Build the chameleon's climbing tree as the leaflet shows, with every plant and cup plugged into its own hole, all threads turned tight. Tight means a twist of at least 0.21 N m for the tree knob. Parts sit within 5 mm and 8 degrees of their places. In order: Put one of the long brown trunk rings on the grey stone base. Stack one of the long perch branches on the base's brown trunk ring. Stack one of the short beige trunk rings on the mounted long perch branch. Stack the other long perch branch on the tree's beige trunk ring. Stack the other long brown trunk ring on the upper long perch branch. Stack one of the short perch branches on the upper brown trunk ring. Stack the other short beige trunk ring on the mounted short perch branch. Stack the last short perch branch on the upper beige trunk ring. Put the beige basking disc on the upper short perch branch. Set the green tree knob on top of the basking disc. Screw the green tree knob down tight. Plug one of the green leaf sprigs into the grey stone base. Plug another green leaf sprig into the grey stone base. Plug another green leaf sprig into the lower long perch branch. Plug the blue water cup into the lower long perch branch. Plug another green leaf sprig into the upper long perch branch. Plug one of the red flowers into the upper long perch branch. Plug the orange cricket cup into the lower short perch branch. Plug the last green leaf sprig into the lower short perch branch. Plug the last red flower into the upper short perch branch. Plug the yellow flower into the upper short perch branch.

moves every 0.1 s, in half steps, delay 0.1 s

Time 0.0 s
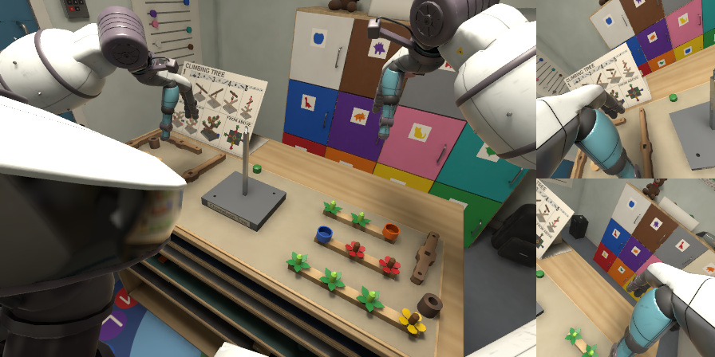C537 R569558392500600501528499596119t521486652i530630654m506630655e618564285 L446582421500600500472500404119t522514652i530370654m506370654e335577376

hold
B497502498
B491508491
B481516482
B473524474
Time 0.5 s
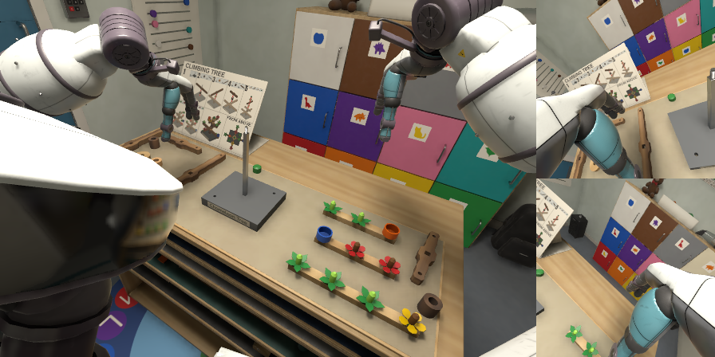C537 R570559389500600500529500596119t521486652i530630654m506630655e617564283 L447583420500600500471500404119t522514652i530370654m506370654e335577376

B466530468
B462534464
B460535463
B462534464
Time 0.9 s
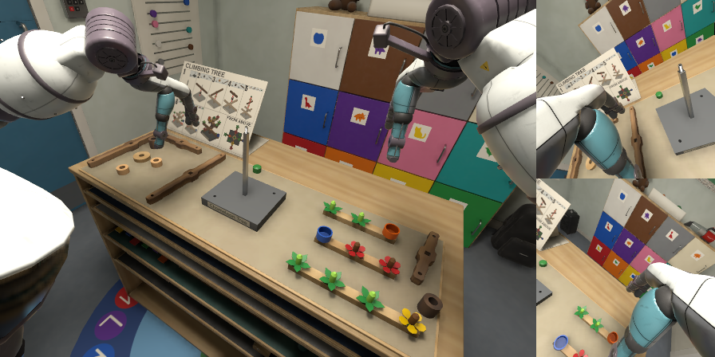C537 R567558366500600501538499592119t521486652i530630654m506630655e605564258 L447582408500600500462500408119t522514652i530370654m506370654e333577376

B466530467
B472525473
B479518480
B489510489
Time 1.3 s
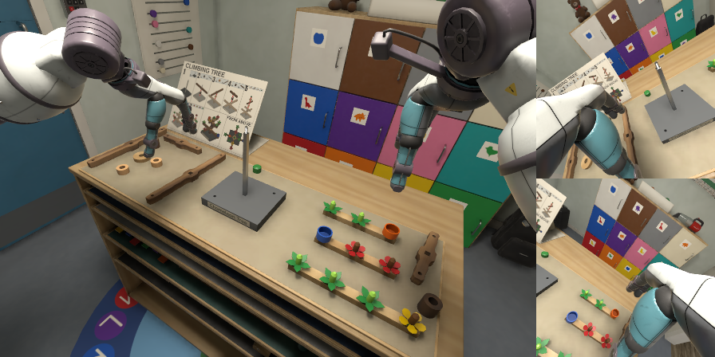C537 R561558345500600501546499589119t521486652i530630654m506630655e590564233 L446582398500600500454500411119t522514652i530370654m506370654e330577377

hold
hold
hold
hold
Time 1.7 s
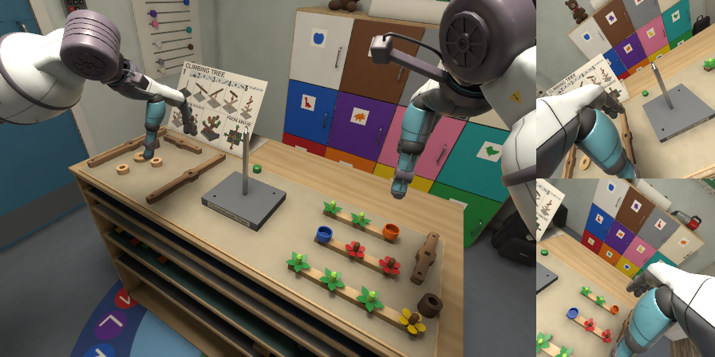C537 R562559343500600501547499588119t521486652i530630654m506630655e586564228 L447583397500600500453500412119t522514652i530370654m506370654e329577377

hold
hold
hold
hold
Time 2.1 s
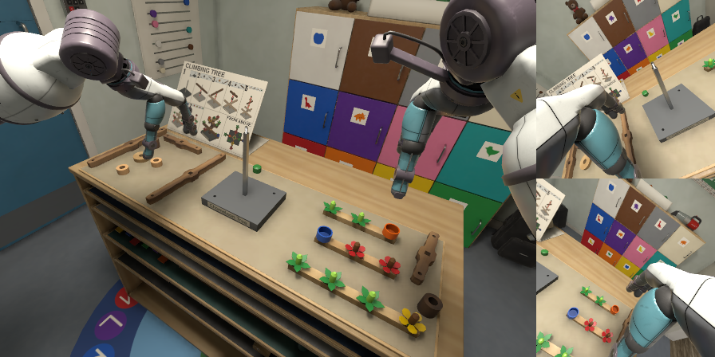C537 R561558343500600501547499588119t521486652i530630654m506630655e587564229 L446582397500600500453500412119t522514652i530370654m506370654e329577377

hold
hold
hold
Li499500500m500508500
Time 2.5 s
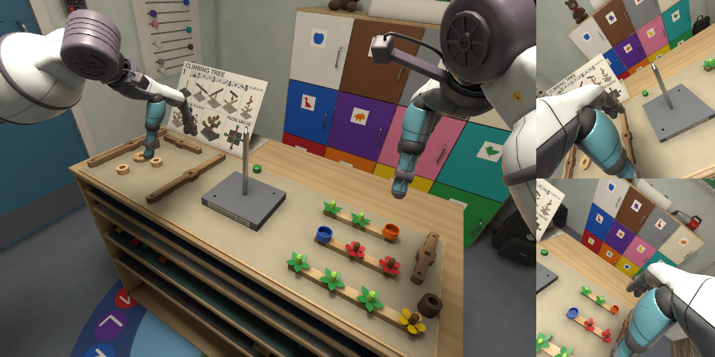C537 R561558343500600501547499588119t521486652i530630654m506630655e586564229 L446582397500600500453500412119t522514652i530370654m506370654e329577377

Li496500500m500532494
Li493500499m501562471
Li493500499m502564445
Lm502541451
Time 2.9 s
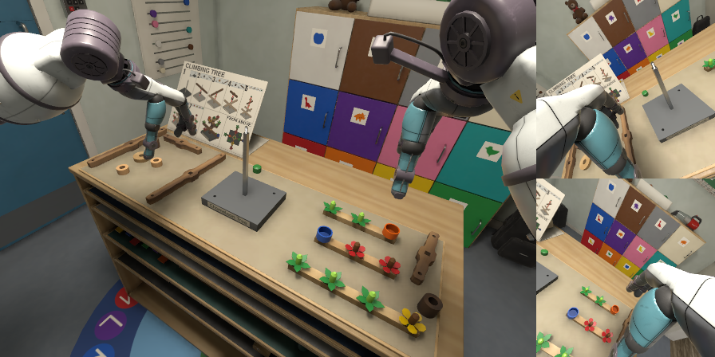C537 R562558343500600501547499588119t521486652i530630654m506630655e586564229 L446582397500600500453500412098t522514652i525371653m506419639e329577377

hold
Lm501503491
Lm501501493
hold
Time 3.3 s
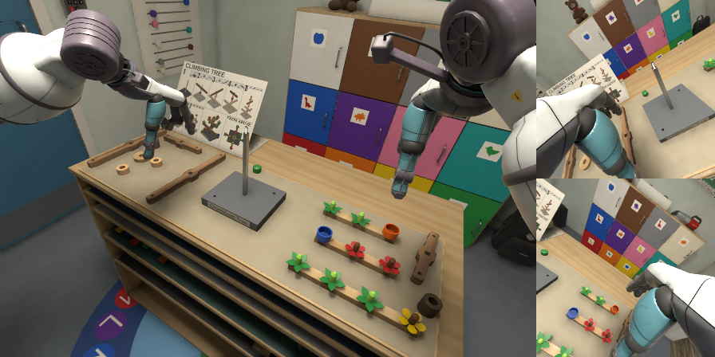C537 R561558343500600501547499588119t521486652i530630654m506630655e586564229 L446582397500600500453500412086t522514652i522371653m508445598e329577377

Ri499500500m500497500
Ri497500500m500476497
Ri494500499m501442479
Ri493500499m502432450
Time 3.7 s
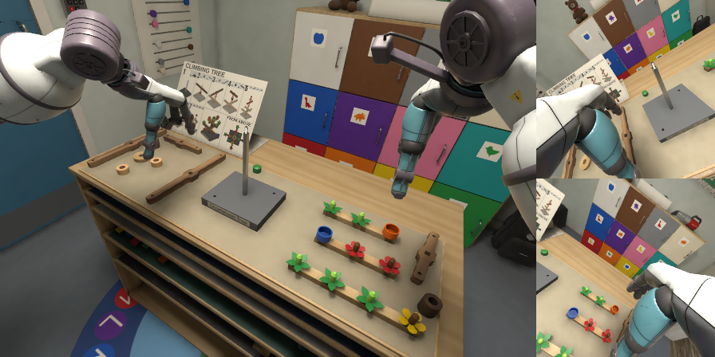C537 R561558343500600501547499588116t521486652i528629654m506616653e586564229 L446582397500600500453500412085t522514652i522371653m509446593e329577377

Rm502451445
Rm502480460
hold
Rm501499494
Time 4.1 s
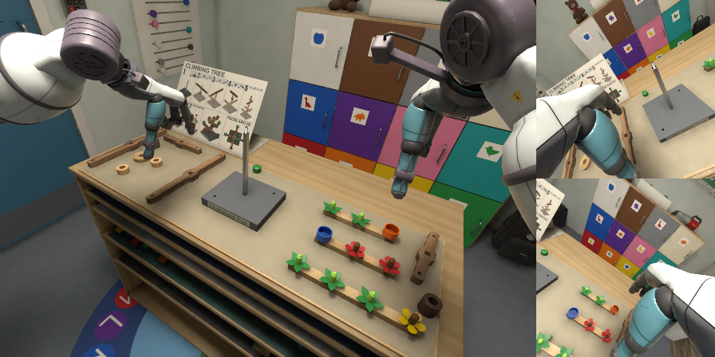C537 R561558343500600501547499588085t521486652i522629653m508555596e586564229 L446582397500600500453500412085t522514652i522371653m509446593e329577377

Rm500500498
hold
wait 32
R513520493502500504500t500502501i499491502 L488508519498500498500t500498501i500509502
R528540485505500509500t500505501i499487502 L475518542497502494500t500495501i500512502
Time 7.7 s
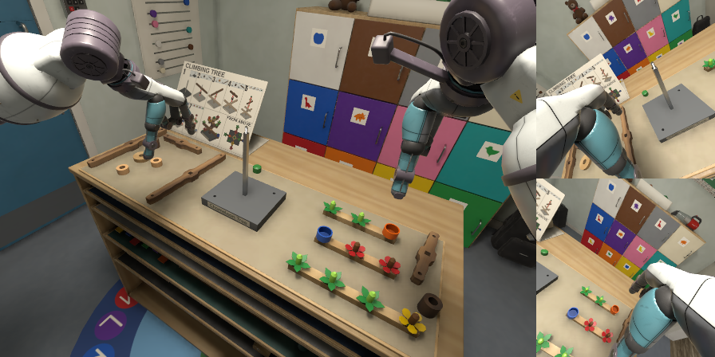C537 R562559343499600501547499588084t521486652i522628653m508554593e587565227 L446583398500600500453500412084t522514652i522372653m509446593e328578377

R545564477508498515500t500508501i500485501 L461528564495502489500t500492501i500514501
R555578472510498519500t500511501i500488500 L451532577493504487500t500489501i500512500
R562588468510498521500t500512501i500490500 L444536588491504487500t500488501i500511500
R564590467510498521500i500490500 L444538590492504485500i500511500e441520465
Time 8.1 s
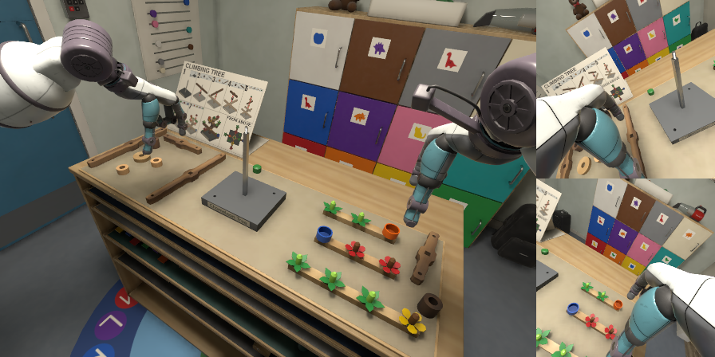C537 R571572339489599506546500589066t522497655i521612654m508554593e588572215 L438588411507600496451500413066t522504655i522388654m509446593e320582372

R564590469510500519500t500505498i500489500 L444540590494504485500t500495498i500511500e449516468
R562590468510500519500t500506499i500489500 L444538590494502485500t500494499i500511500e455516471
R562590468512498521500t500509499i500494500 L444540590494502485500t499491499i499505500e470518479
R562590468512498521500t500510500i500495500 L446540591494504485500t499490500i499505500e478516483
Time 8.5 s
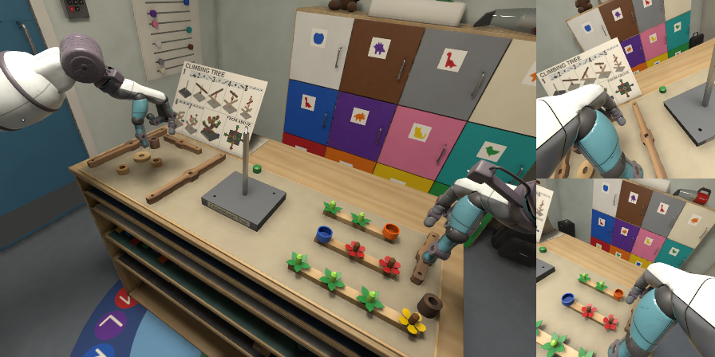C537 R583591332475596513545500589051t522505653i521598654m508554593e587579196 L427596430517598489448500414051t522495653i522402654m509446593e309586366

R564590467510500521500t500511500i500496500 L446540591493504487500t500489500i500505500e485514488
R562590468510500521500t500511500i500496500 L446538591491502487500t500489500
R560586470510500519500t500503500i500497500 L446538591491502487500t500497500
R555584472510498519500t501514499i502484498m500500497 L446540591493502487500t501486499i502515498m500500497
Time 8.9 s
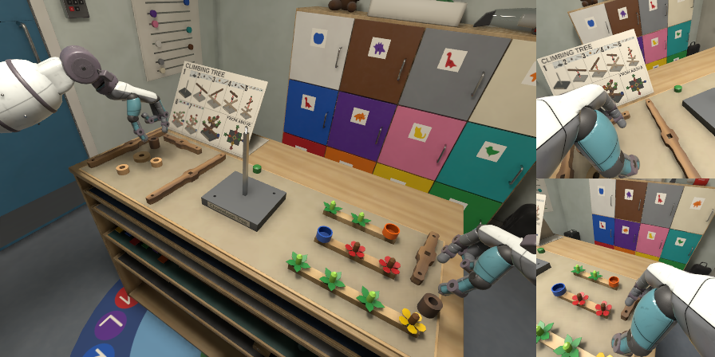C537 R596609326461590519545500589036t522518653i522594654m508554593e583582183 L416604448526595483446499416035t521482653i522407654m509446593e306590364

R545564477508498515500t500500501i500499500m500500501 L446540591493504487500t500499500i500500501m499500500
R530544485505500511500t500503500m500500501 L444540590493504487500t500497500i499497500m500500501
R515520494i499508501 L446542589491502487500i499492501m500500502e538514522
R504508498 L444540590491502487500e549510527
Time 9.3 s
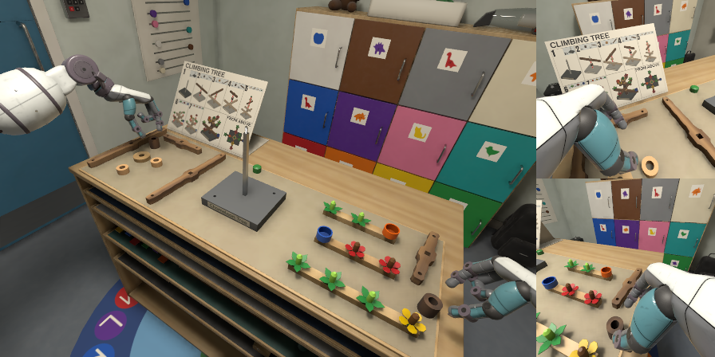C537 R603621322452585523544500590030t522522653i522591654m508554593e582583178 L405612467534591476443500418030t521478653i522408655m509446593e311594366

L448536587493502487500e563510535
L453534581493502489500e573502536
L465528563495502493500
L475518544498502496500
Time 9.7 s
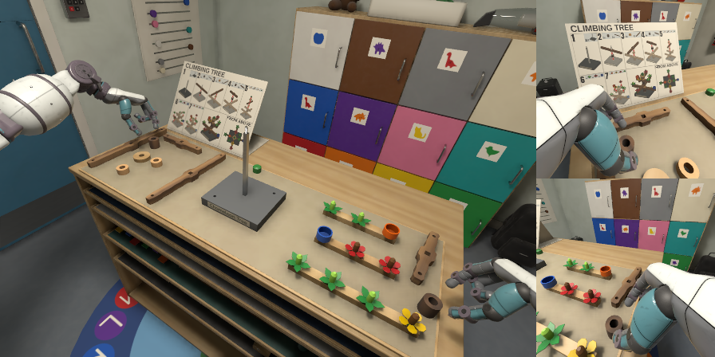C537 R604621322453585523544500590031t522523653i522593655m508554593e582584178 L394619484542585469441500419031t521478653i522407655m509446593e324596373

L488508521
hold
hold
hold
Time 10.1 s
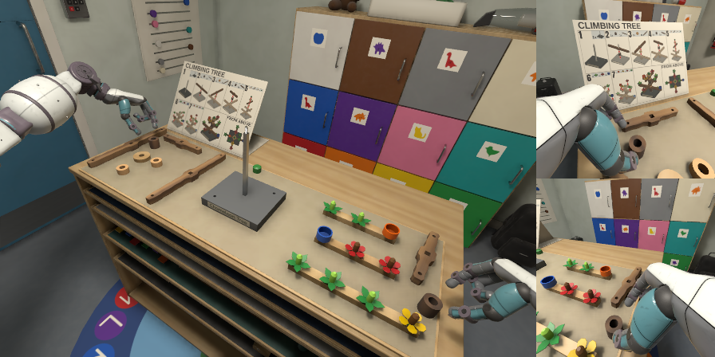C537 R604621322452585523544500590031t522523653i522593655m508554593e582584178 L392621488543585469441501419031t521478653i522407655m509446593e331595377

L509518493
L517534488
L520540486498500500500
L517532488t500498500i500502500
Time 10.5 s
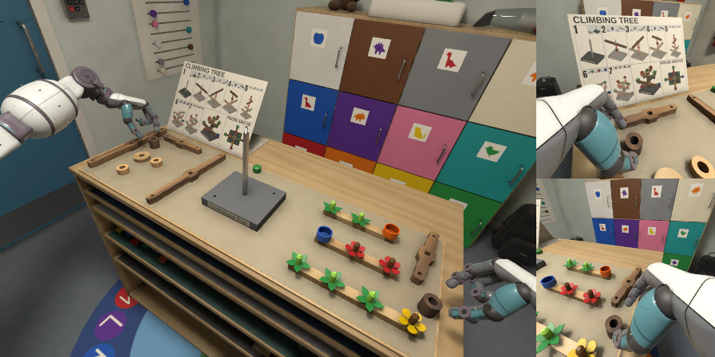C537 R604621322452585523544500590031t522523653i522593655m508554593e582584178 L394625486543585469441500419031t521478653i522407655m509446593e330597375

L515528490t500495500i500506500
L513526489
L507516495t500496500i501506500
L502506498t500497500i501506500
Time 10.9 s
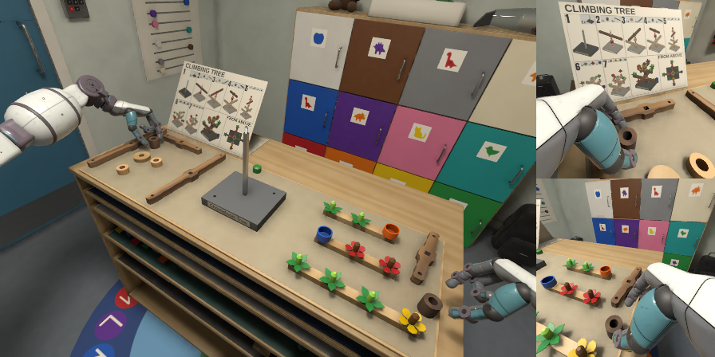C537 R604621322452585523544500590031t522523653i522593655m508554593e582584178 L397631484543585469441500419024t521473653i522412655m509446593e328601374

L500500500t500497500i501506500
Lt500497500i500506500
Lt500496500i500503500
Lt500498500i500503499m500500499
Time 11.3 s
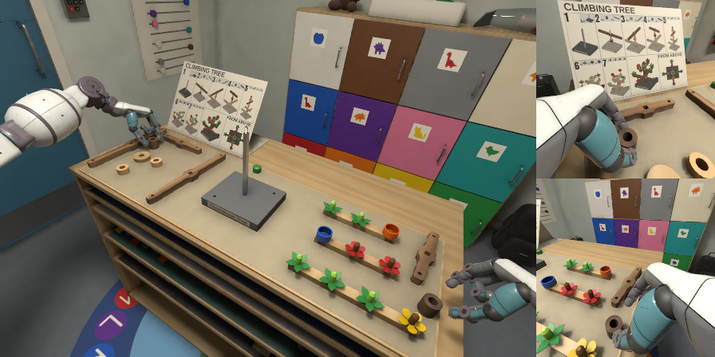C537 R604621322452585523544500590031t522523653i522593655m508554593e582584178 L397631484543585469441500419020t521471653i523417655m509446593e328601374

Lt500495499i501506498m500500497
Lt501492498i502510497m500501496
Li501509498m500500496
Lt501490498i501509498m500500496
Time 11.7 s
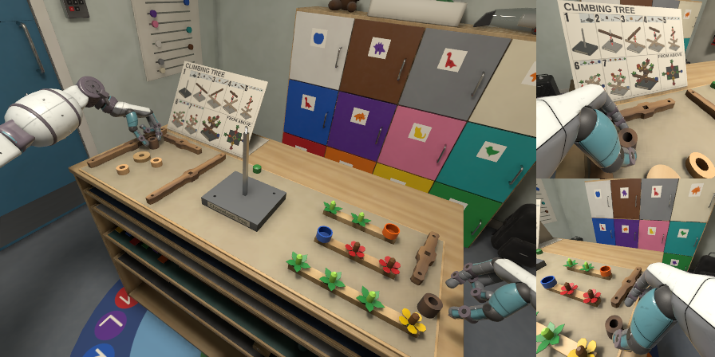C537 R604621322452585523544500590031t522523653i522593655m508554593e582584178 L397631484543585469441500419018t521471653i523419654m509446590e328601374

Lm500500496
Lm500500496
L500496500m500500496
L500476500
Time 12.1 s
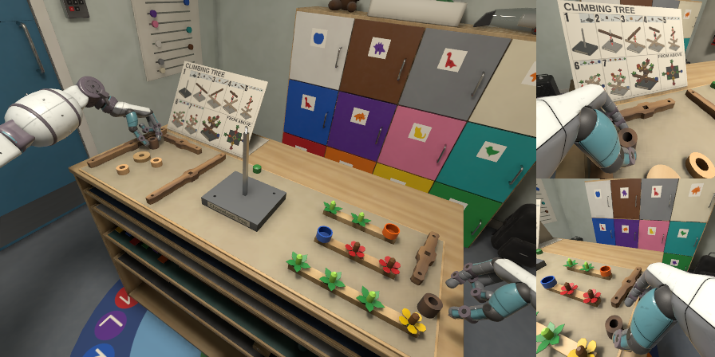C537 R604621322452585523544500590031t522523653i522593655m508554593e582584178 L397631484543585469441500419018t521470653i523418654m509446585e328601374

L502452498m500500496
L516428486e488472499
L533418471e478468496
L553424455500498500500m500499498e473480491
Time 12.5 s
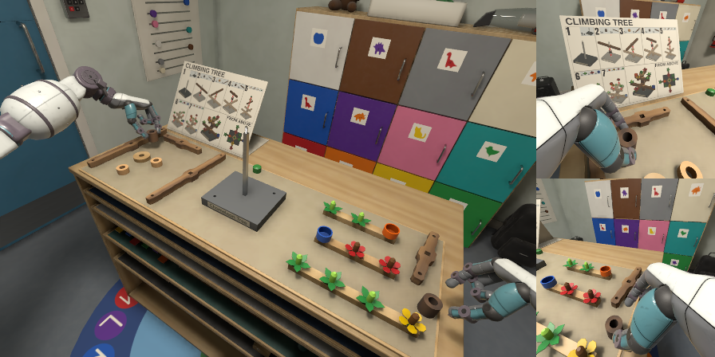C537 R604621322452585523544500590031t522523653i522593655m508554593e582583178 L399621482543585469441500419018t521470653i523418654m509446581e327598374

L564438445e473492489
L573448440500498500500e477494489
L573450440e483492492
L575448438500498498500e490492497
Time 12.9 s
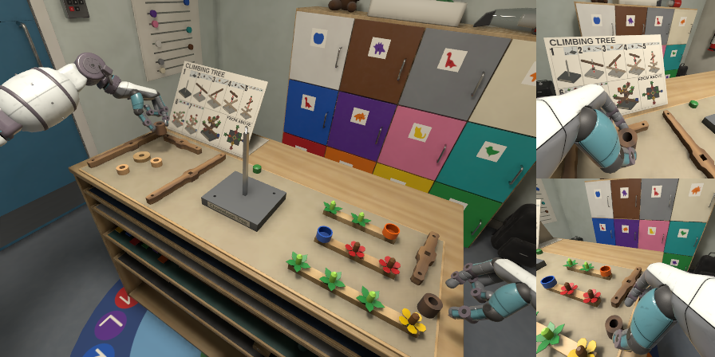C537 R604621322452585523544500590031t522523653i522593655m508554593e582584178 L413608471543585470442500418018t521470653i523418654m509445579e321595372

L573448438e494488499
L573444438
L573446438498498500500
L575448438
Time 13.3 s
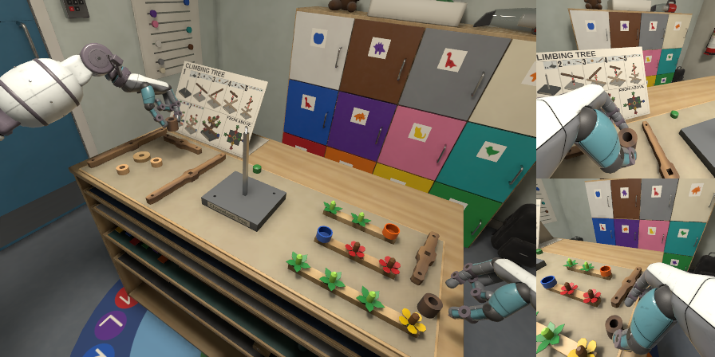C537 R604621322452585523544500590031t522523653i522593655m508554593e582584178 L428597458544585471443500418018t521470653i523418654m509445579e320592372

L573448438
L573446438500498498500e519478512
L573446438
L573446438
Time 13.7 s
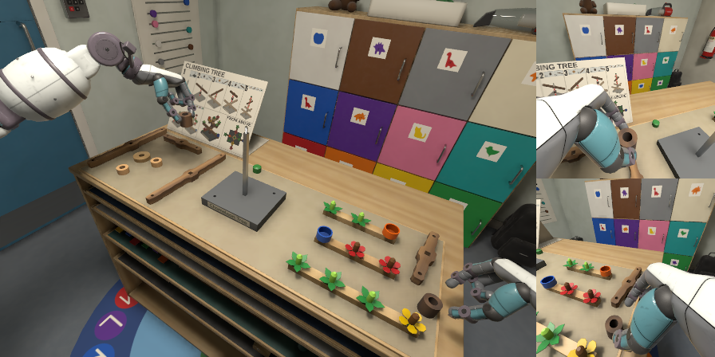C537 R604621322452585523544500590031t522523653i522593655m508554593e582584178 L444586445544585471445500416018t521470653i523418654m509445579e323589374

L575448438
L575448440500498500500
L573448440e544472519
L573446438498498500500e542470517
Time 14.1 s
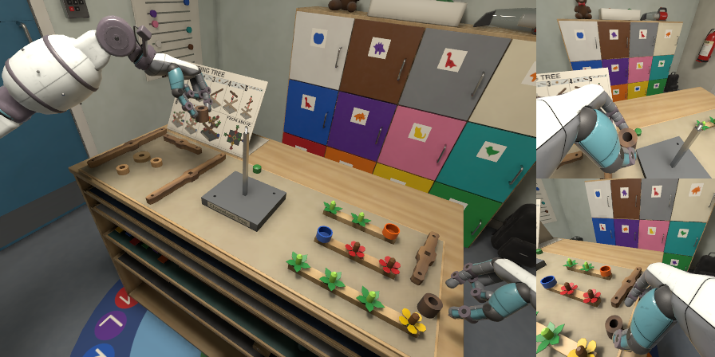C537 R604621322452585523544500590031t522523653i522593655m508554593e582584178 L459575432545585472446500416018t521470653i523418654m509445579e331586377

L573448438
L571452439500498500500
L566454445
L553462455
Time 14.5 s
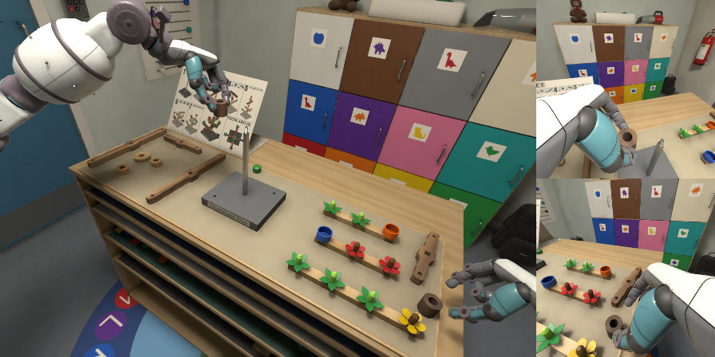C537 R604621322452585523544500590031t522523653i522593655m508554593e582584178 L474564420545585472447500415018t521470653i523418654m509445579e341580381

L535474470
L518486486
hold
hold
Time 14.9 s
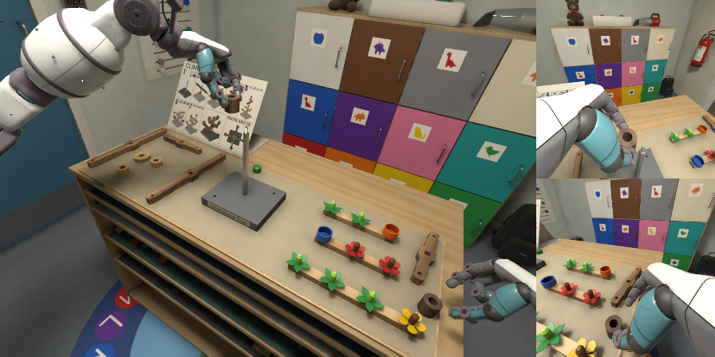C537 R604621322452585523544500590031t522523653i522593655m508554593e582584178 L481559414545585472447500415018t521470653i523418654m509445579e348577383

hold
L519504488e506494501
L541508476
L549520471
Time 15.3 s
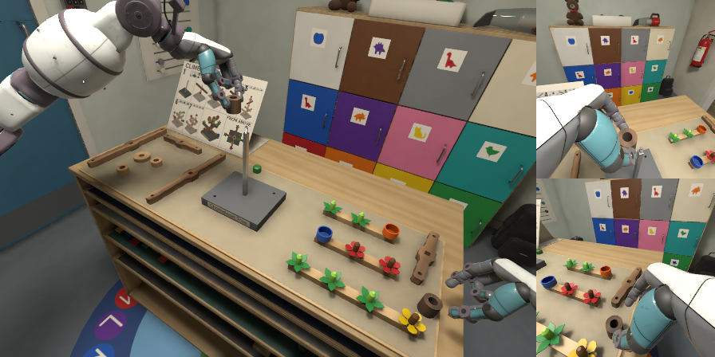C537 R603621322453585523544500590031t522523653i522593655m508554593e582583178 L483560413545585472447500415018t521470653i523418654m509445579e349576383

L541532478
L524538486
L506538497
L498536500
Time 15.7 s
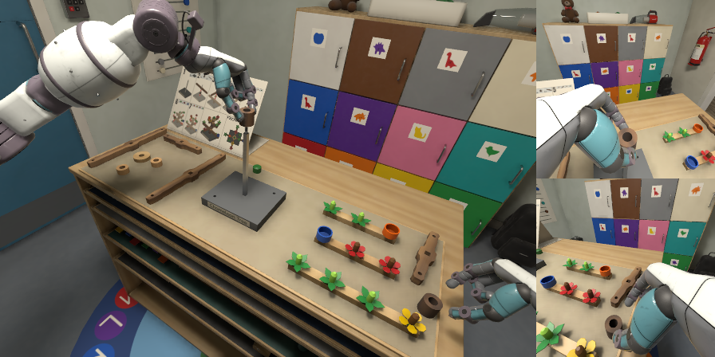C537 R604621322452585523544500590031t522523653i522593655m508554593e582583178 L491566409545585472447500415018t521470653i523418654m509445579e353578384

L498534500t502491498
L500534500
L502536500
L500554500e484520496
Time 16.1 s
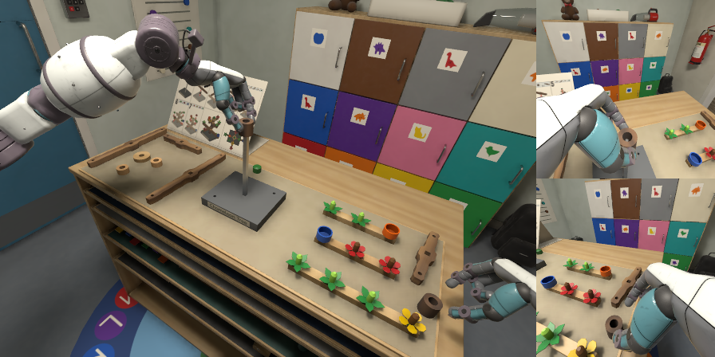C537 R604621322452585523544500590031t522523653i522593655m508554593e582583178 L490574409545585472447500415018t521470653i523418654m509445579e351582383

L500570500e477530493
L498586500e479538494
L500594500e479544492
L500600500e479548490
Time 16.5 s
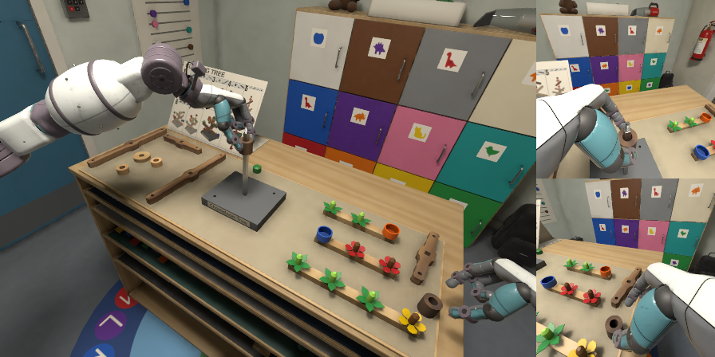C537 R604621322453585523544500590031t522523653i522593655m508554593e582583178 L490589409545585472447500415018t522470652i523418655m509445579e348588382

L500598500e479546488
L498600500e481544488
L500598498e483542488
L500588498
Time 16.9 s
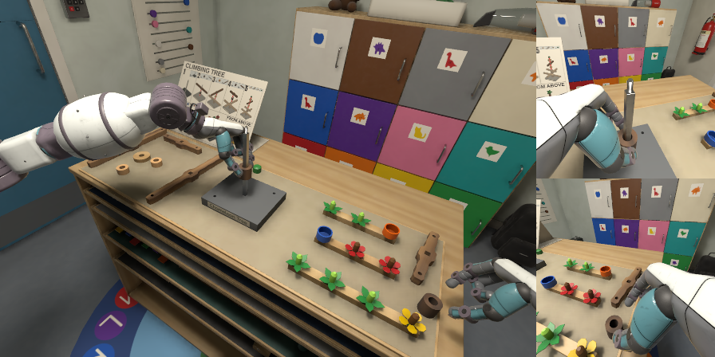C537 R604621322452585523544500590031t522523653i522593655m508554593e582583178 L490610409545585472447500415018t522470652i523418655m509445579e344598380

L500574500t501493499i501507499
L500554500t500498500i500502500
L500534500t500501500i500500499
L500516498i500500499
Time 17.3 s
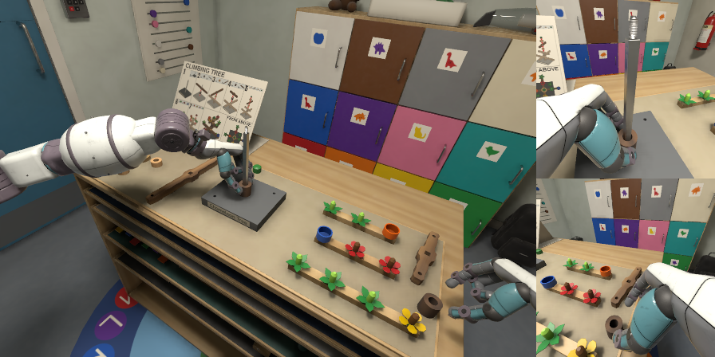C537 R604621322452585523544500590031t522523653i522593655m508554593e582583178 L491624409545585472447500415019t521470653i523417655m509445579e342605378

Lt500501500i500499500
L500500500t500501500
Lt501503500i500497500
Lt500507500i499491500m500501504
Lm500501508
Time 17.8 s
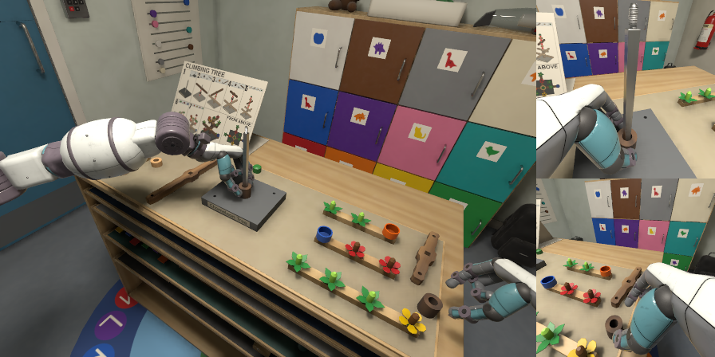C537 R604621322452585523544500590031t522523653i522593655m508554593e582583178 L491625409545585472447500415023t522473653i523415655m509445579e341606378

Lm500502509
Lt500501501m500500508
L494490503m500500506
L485470510
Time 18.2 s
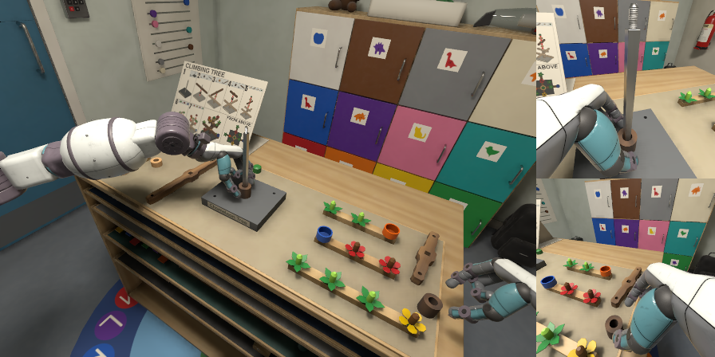C537 R604621322452585523544500590031t522523653i522593655m508554593e582583178 L490625409545585472447500415031t521478653i522407655m509446589e341606378

L470454519500498500500i500499500
L457448526500494500500e466470496
L440458532500486500500m500499501e453470491
L423478540500476500500e438482481
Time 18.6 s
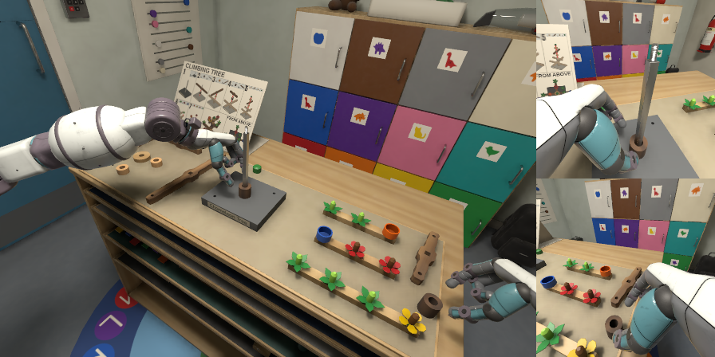C537 R604621322452585523544500590031t522523653i522593655m508554593e582583178 L484616413546585473450500414031t521478654i522406655m509446592e338602378

L411496545500468500500e430488474
L406508546500464500500e429492470
L406508546500462500500e435490471
L408510546500462502500e441490471
